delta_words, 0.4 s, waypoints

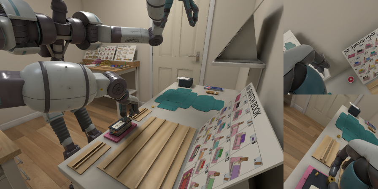R -67 363 595, -1 100 1, 54 0 84, 1, tips 20 43 133, 30 72 135, 9 56 86. L 168 -84 717, 0 100 0, -84 0 54, 119, tips 22 14 152, 30 -130 154, 6 -130 154. Base. Camera 412, -1 36 93, 100 2 0

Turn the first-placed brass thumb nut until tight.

R left 1 ccw 1 open 3t505496500i497504500m500500499 L near 1 tipaway 0 B500501500
